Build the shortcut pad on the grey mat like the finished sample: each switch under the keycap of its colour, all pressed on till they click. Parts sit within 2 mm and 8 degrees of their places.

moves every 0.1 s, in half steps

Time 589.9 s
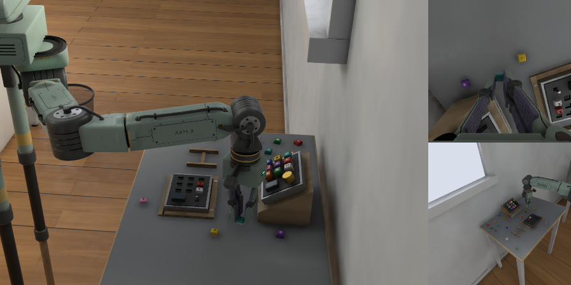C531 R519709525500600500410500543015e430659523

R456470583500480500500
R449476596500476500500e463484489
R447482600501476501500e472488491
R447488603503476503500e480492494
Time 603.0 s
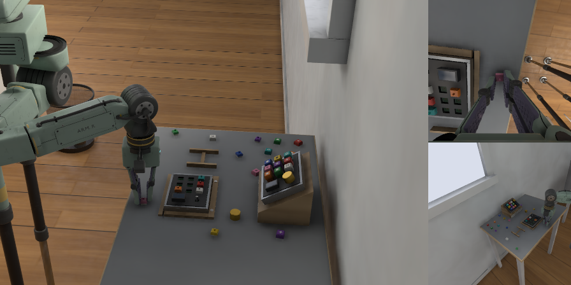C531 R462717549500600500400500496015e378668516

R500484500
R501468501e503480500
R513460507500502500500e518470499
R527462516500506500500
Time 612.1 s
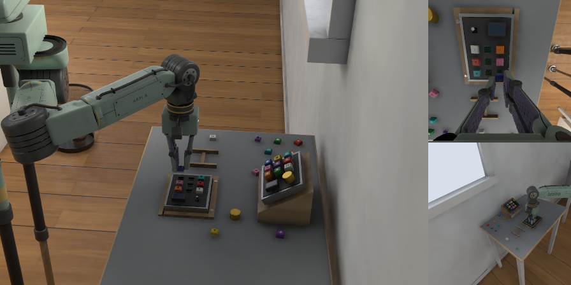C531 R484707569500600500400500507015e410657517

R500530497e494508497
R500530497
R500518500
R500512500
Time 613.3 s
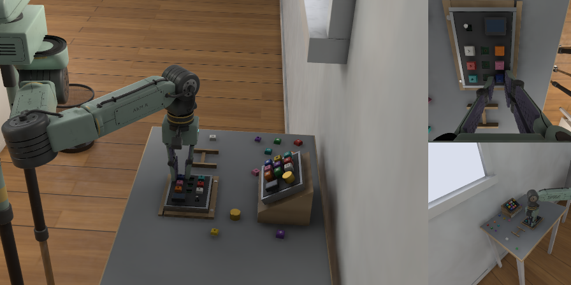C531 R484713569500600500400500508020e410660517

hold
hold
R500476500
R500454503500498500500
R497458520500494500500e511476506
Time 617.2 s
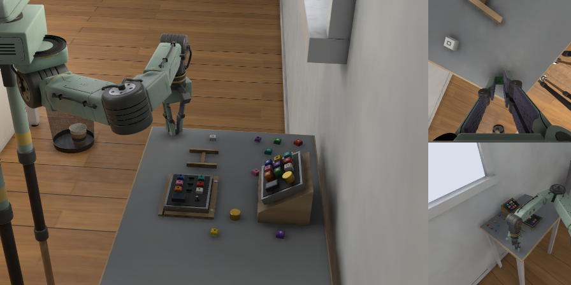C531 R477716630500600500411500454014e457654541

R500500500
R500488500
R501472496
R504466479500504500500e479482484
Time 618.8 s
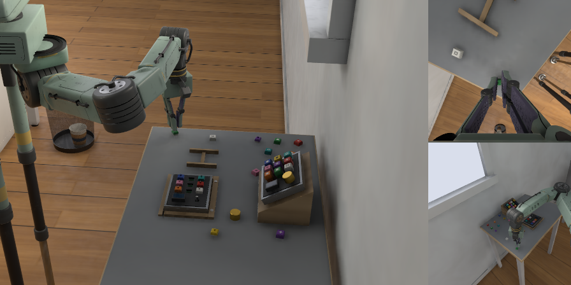C531 R477710626500600500410500457008e453651539

R491498517
R491500520500498500500
R496502513
R499504504
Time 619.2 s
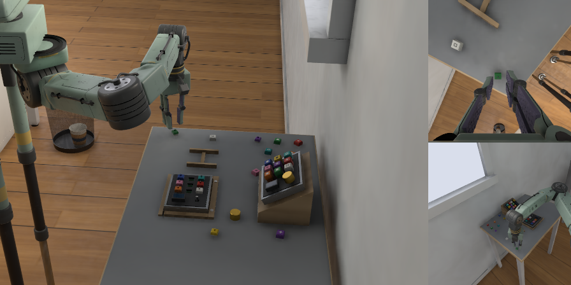C531 R476710629500600500410500455026e455651541

R500504500
hold
hold
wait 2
R503498503500498500500
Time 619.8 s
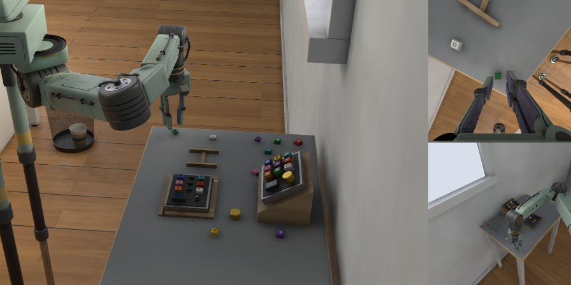C531 R476710629500600500410500455026e455651541

R506496503
R506498503500498500500
R501502501
R500504500
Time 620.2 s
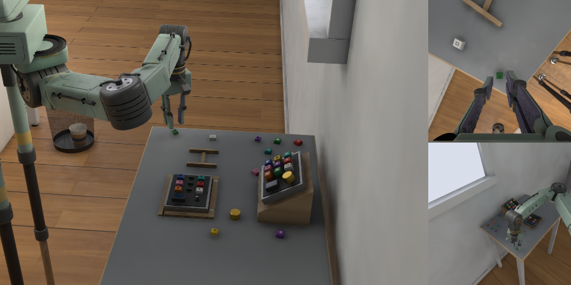C531 R476710630500600500411500454026e456651541

hold
hold
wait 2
R500516500
R501530499
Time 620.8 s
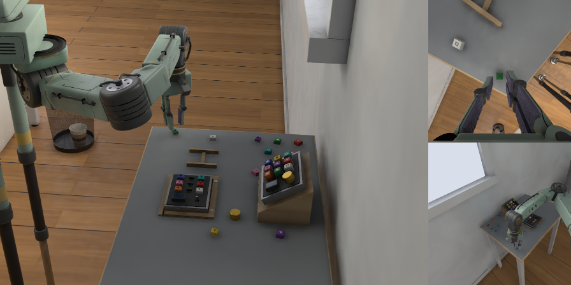C531 R476711630500600500411500454026e456652541

R501532499
R500522500
R500512500e500496503
R500506500e499494501
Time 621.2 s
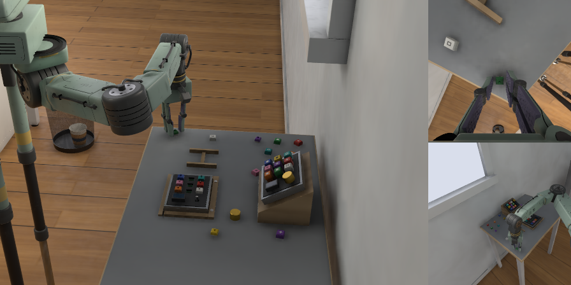C531 R477716630500600500411500454026e457654541

hold
hold
R500500500500500500483
hold
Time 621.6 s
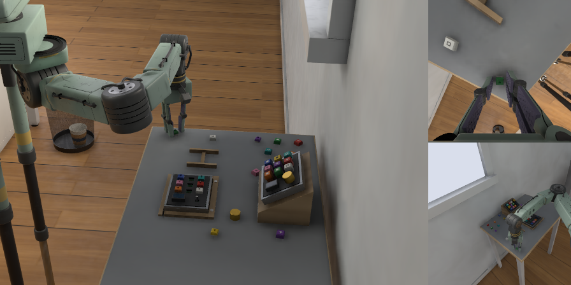C531 R477716629500600500411500454024e456653541

hold
hold
hold
hold
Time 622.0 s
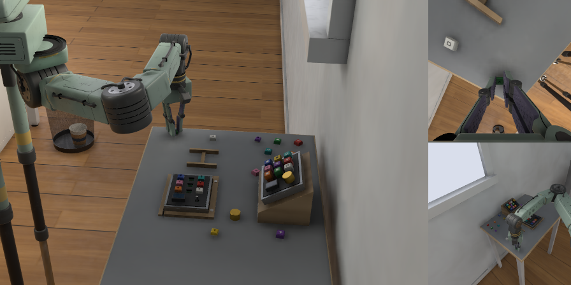C531 R477716630500600500411500454014e456653541

hold
hold
R500494500
R500478500
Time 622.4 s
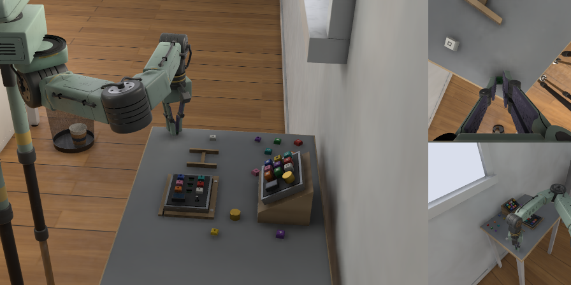C531 R477715630500600500411500454008e456653541

R503468489500502500500
R504468470500506500500
R504482473500506500500
hold
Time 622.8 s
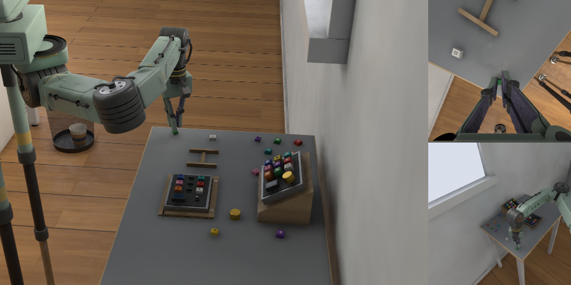C531 R477710625500600500410500457008e453652538

hold
R500500500
hold
hold
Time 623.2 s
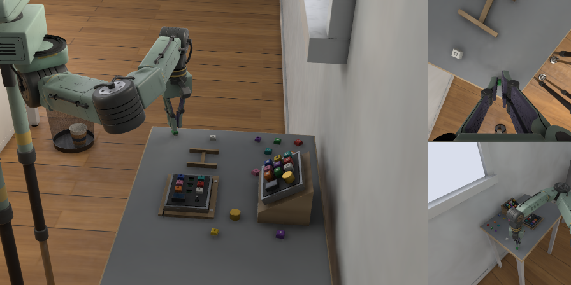C531 R477710625500600500410500457008e453652538

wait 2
R499498507500498500518
R497498514
R494498523500496500500
R496500524500496500500
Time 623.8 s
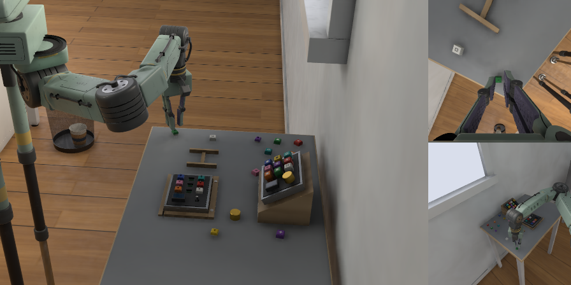C531 R477710628500600500410500456020e455651540

R497502517
R500504506
R500504500
hold
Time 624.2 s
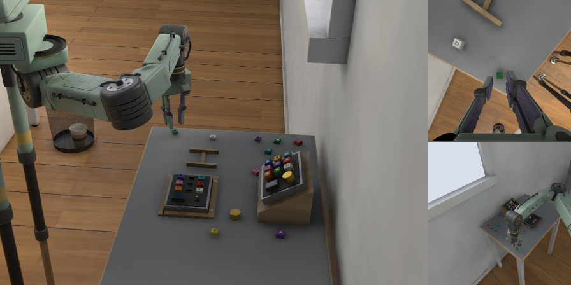C531 R476710630500600500411500455026e456651542

hold
hold
hold
R500516500500498500500
R500532500
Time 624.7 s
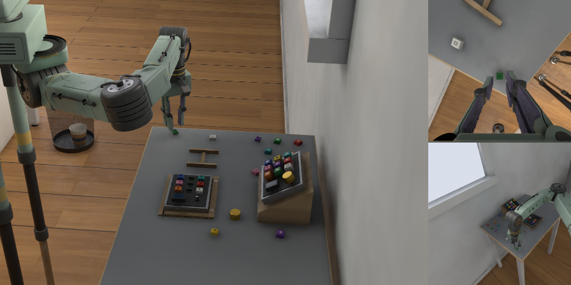C531 R476712630500600500411500454026e456652542

R500534500
R500524500
R500514500
R500506500
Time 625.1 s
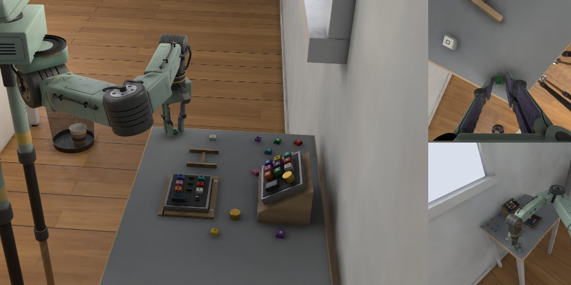C531 R476717630500600500411500454026e457655541

Re497494497
hold
R500500500500500500483
hold
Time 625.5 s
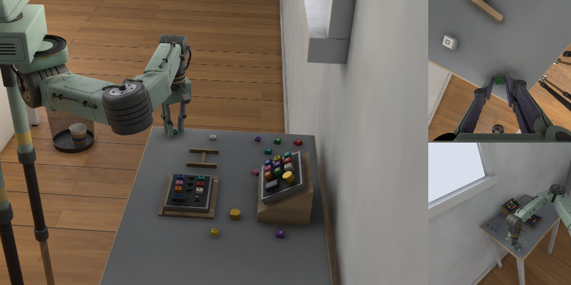C531 R476717630500600500411500454024e457654541

hold
hold
hold
hold
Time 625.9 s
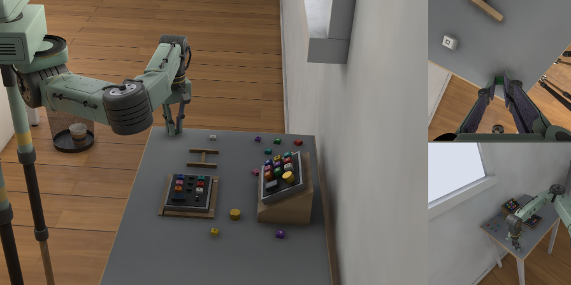C531 R476717630500600500411500454015e457654541

hold
hold
R500490500
R500474500
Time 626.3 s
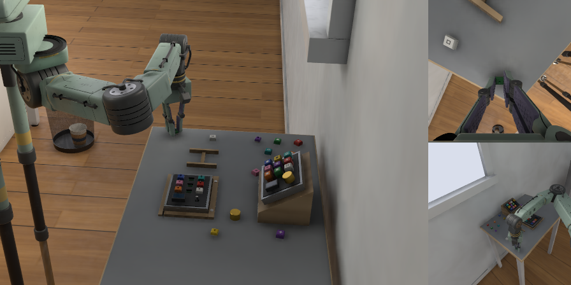C531 R476716630500600500411500454015e457654541

R501464487500504500500
R504466467500508500500
R509470441501512501500e448490459
R515472415500518500500
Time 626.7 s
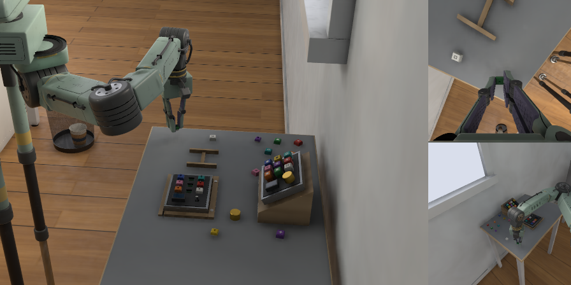C531 R478709621500600501408500460015e451652537

R516476400500522500500
R518480393500522500500e414506447
R519484388499522501500e414504453
R519488388499522501500e420506461
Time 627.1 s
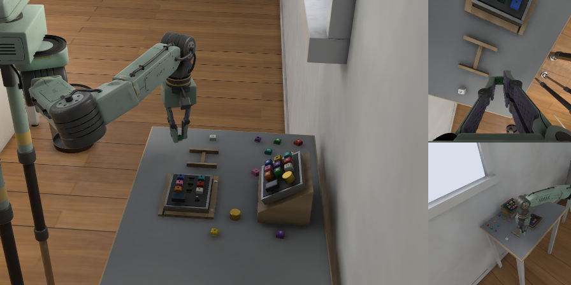C531 R481705599500600501403500475015e433653525

R519492388499524501500e424512466
R519494391499524499500e429510474
R519498388499524499500e434512478
R519500386499522499500e438508483
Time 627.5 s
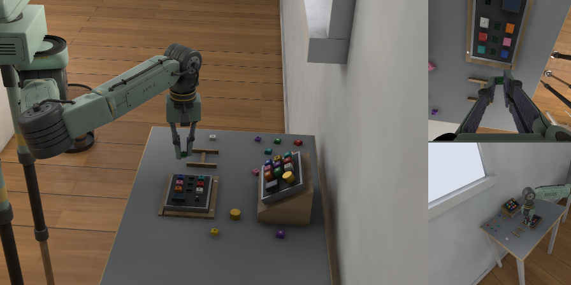C531 R485704577500600501400500491015e418656519

R518504390499522501500
R517506395497522500500
R513510414497518500500
R510510436499512499500e480504497
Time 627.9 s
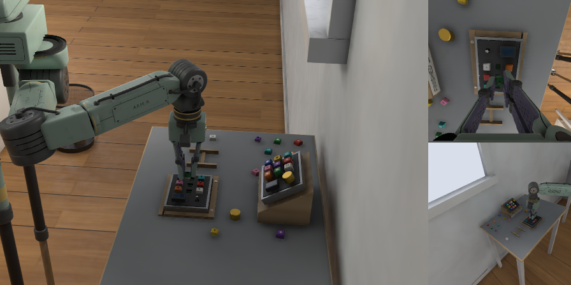C531 R488705557500600501400500505015e409659517

R506508463499508499500
R504506484
R501506496
hold
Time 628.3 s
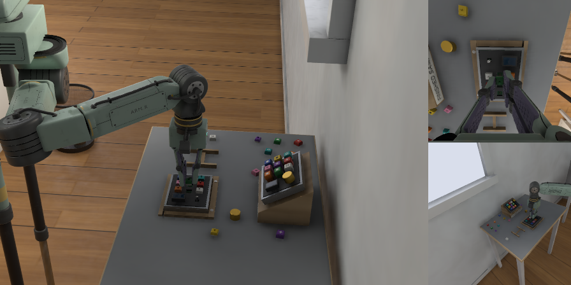C531 R489706554500600500400500508015e407659516

hold
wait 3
R501516501
R500530503
R499530501
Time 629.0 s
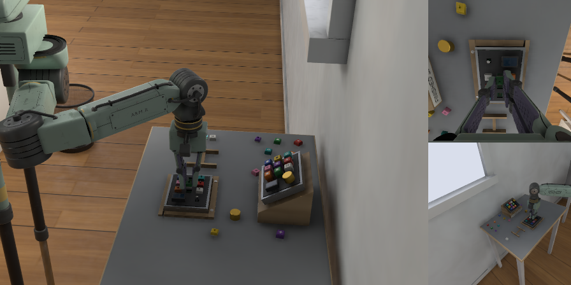C531 R489709554500600500400500507015e407661516

R499516499
R500506500
R500504500500498500510
R500502500500498500504
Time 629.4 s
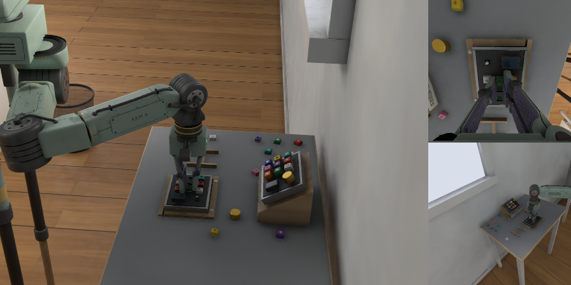C531 R489712554500600500400500507015e407662516

R500500500
hold
hold
R500496508
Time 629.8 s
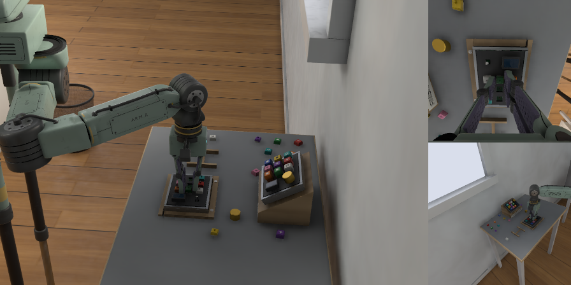C531 R489712554501600500400500507018e407662516

R501494513500500500490
R500496511
hold
R500500500
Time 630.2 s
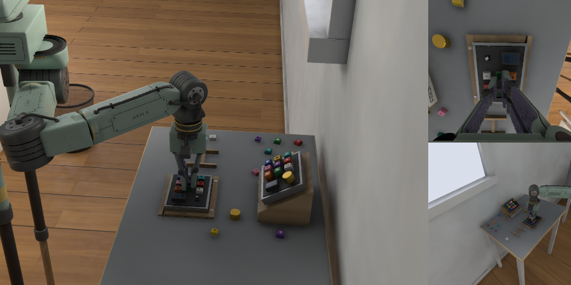C531 R489711556501600500400501507008e408662516

hold
R500502500
R500506500
R500514500
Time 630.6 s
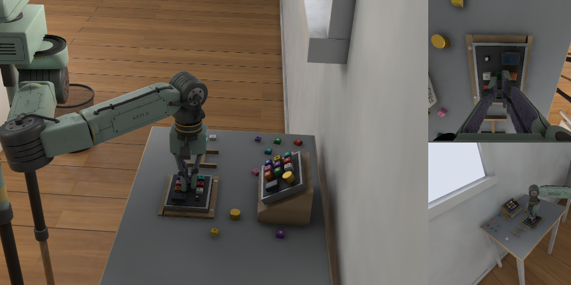C531 R489711556501600500400501507008e408662516

R500518500
R500510500e501496501
R500502500
R500498500
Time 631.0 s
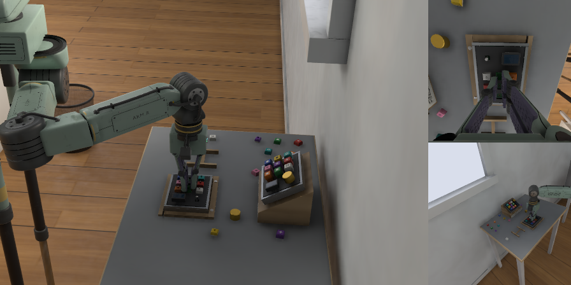C531 R489712556500600500400500507008e408661516

hold
hold
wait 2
R500482500
R503466503
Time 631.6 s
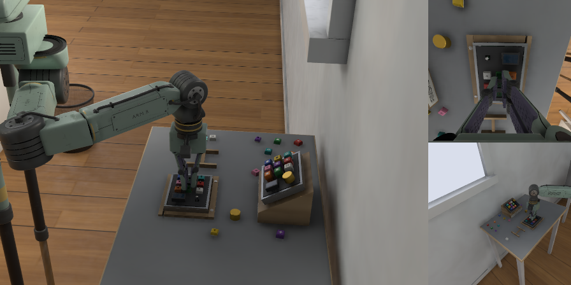C531 R489709556501600500400501507008e408661516

R514466520499504501500
R529482541500506503518
R549492567501508501500e572480519
R560494584500510500500
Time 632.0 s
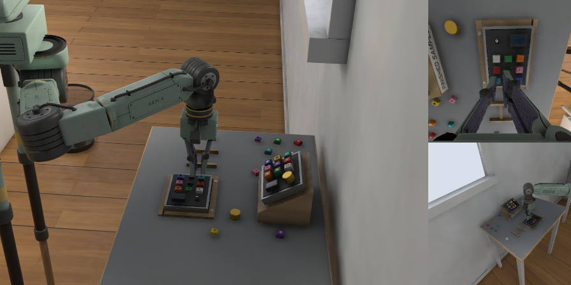C531 R496706565500600500401500511015e417657519

R563496592500512500500
R566498595500512500500
R567502594500514500500e596486549
R567502594500512497500e589484553
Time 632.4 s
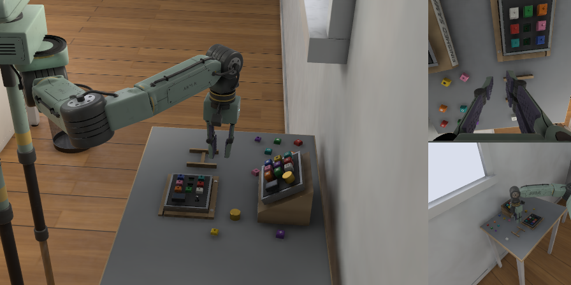C531 R510705585499600500402499521026e438654527

R567502594500512497500e586488558
R566506592501512499500e586498564
R567508594500512500500e583500570
R566510592500512500500e577504573
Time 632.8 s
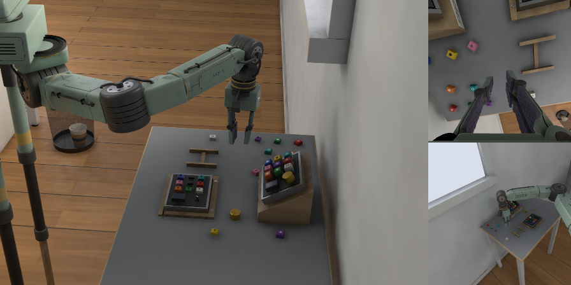C531 R524706604499600500404499529026e456653541

R565512591500512497500e573506577
R558516581500512497500e559506571
R546516564500510497500e545506560
R532512544501506499500
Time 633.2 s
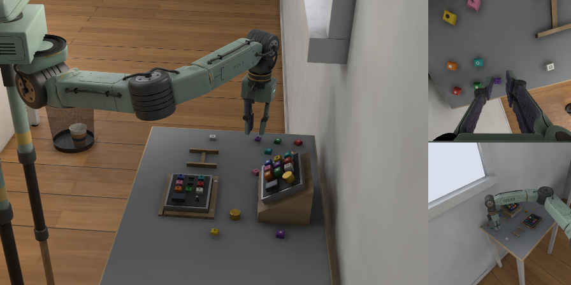C531 R534709619499600499407500536026e469654556

R517510520
R506506506
R500504500
hold
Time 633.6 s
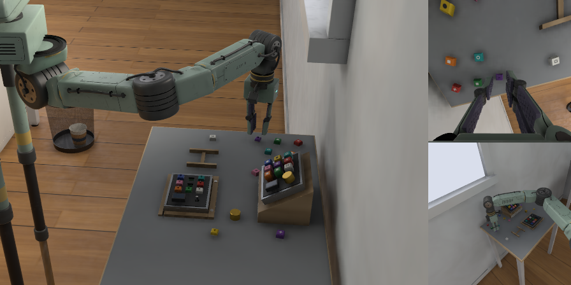C531 R536710621500600500407500536026e471655558

hold
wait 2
R501516501
R503530503500498500500
R501534504
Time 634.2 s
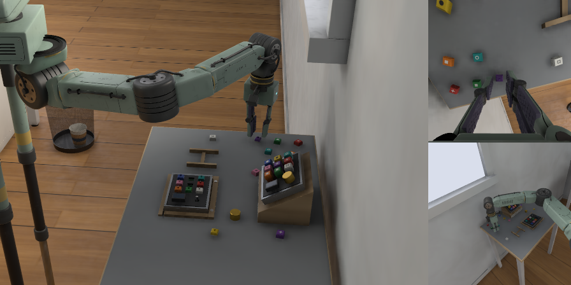C531 R536713621500600500407500536026e471657558

R500524503
R500514500
hold
hold
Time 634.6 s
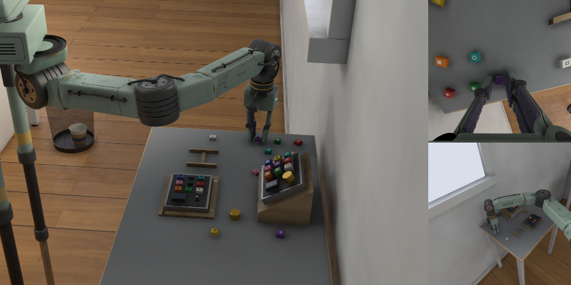C531 R536717622500600500406500535026e471659558

R500500500500498500483
hold
R500500500500500500500
hold
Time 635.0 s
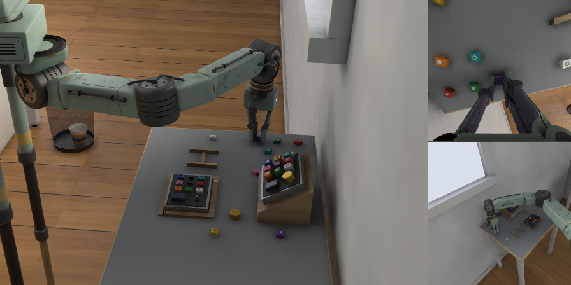C531 R536717622500600500406500535015e471659558

hold
hold
R500498500
R500482500
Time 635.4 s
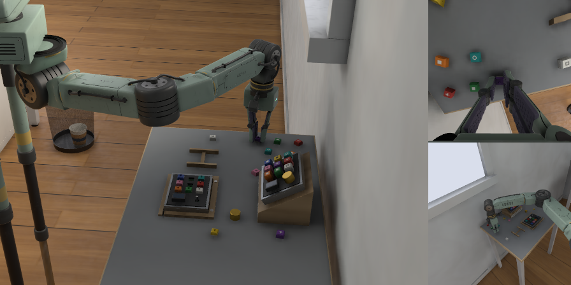C531 R536717622500600500406500535015e471659558

R497466497e496474501
R486464483500498500500e486474486
R472470463500494500500
R456474442500492500500
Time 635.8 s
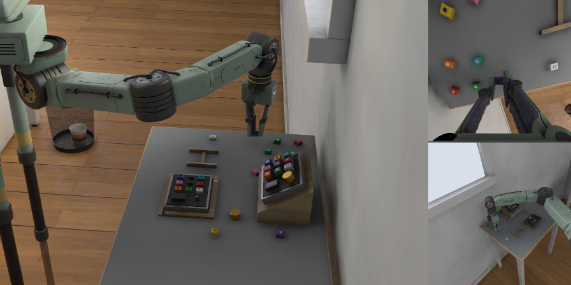C531 R533710618500600500406500533015e468655555

R444472426500490500500
R435476415500488500500e431488425
R434480411500488503500e424488426
R433486409500488503500e421494432
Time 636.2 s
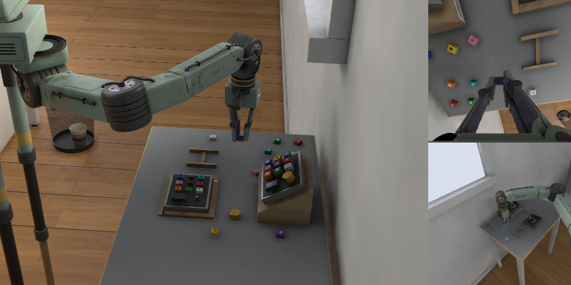C531 R521705602501600500403501526015e454652540

R431490411500488503500e415500435
R430494409499488501500e410504437
R434496411499490501500e413508446
R433500409499490501500e408512450
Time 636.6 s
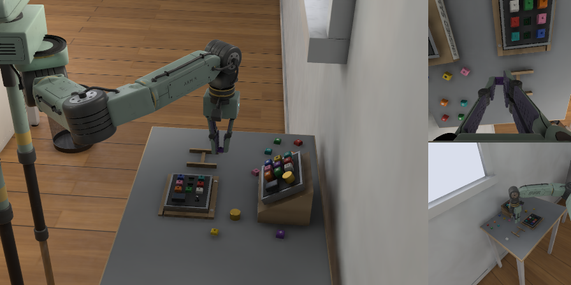C531 R507704583501600500402501518015e436653527

R434502411501488501500e407514457
R435504415501488501500e407516463
R440508419499490501500e411516470
R454510439499492501500e434512481
